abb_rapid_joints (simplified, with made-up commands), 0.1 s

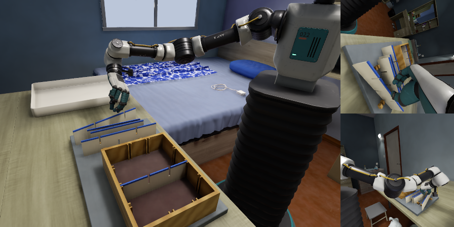R joints 30 60 55 99 -87 -121, 462 -579 120, 53 -1 -85, 12 99 6, 15, tips 14 32 124, 24 62 125, 7 62 126, -10 40 66, -22 39 59. Torso joints 361. Base. Camera 951 7 512, -74 -47 -48, -56 82 5
MoveAbsJ [29.7,59.6,54.8,99.0,-86.9,-121.4], v10, fine, tool0;
g_MoveTo 15.4;
Set_thumb [14.5,31.6,124.3];
Set_index [23.9,61.8,125.3];
Set_middle [6.6,62.2,125.7];
Set_ring [-9.7,40.0,65.7];
Set_little [-21.5,38.8,59.5];
Set_torso [360.6];
Set_base [0.0,0.0,0.0];

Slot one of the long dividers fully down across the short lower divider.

MoveAbsJ [30.7,58.0,52.1,97.3,-86.9,-123.5], v150, fine, tool0;
g_MoveTo 15.6;
Set_thumb [14.5,31.7,124.3];
Set_ring [-9.7,40.0,65.6];
Set_little [-21.3,38.8,59.6];
Set_base [0.0,0.1,0.0];
